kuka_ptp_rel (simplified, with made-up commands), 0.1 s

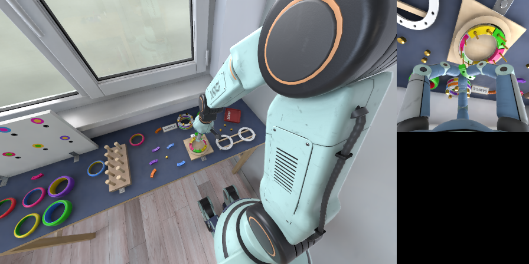R joints -1 11 128 11 21 -90, 389 27 61, 18 8 -98, 15 98 11, 14, tips 0 -15 132, 14 8 132, -12 7 132. Torso joints 183. Base. Camera 43 182 640, 51 -22 -83, -39 -92 0

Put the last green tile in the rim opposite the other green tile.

PTP_REL {A1 0.12, A2 0.52, A3 -0.08, A4 0.32, A5 -0.39, A6 -0.44}
GRIP(0.0)
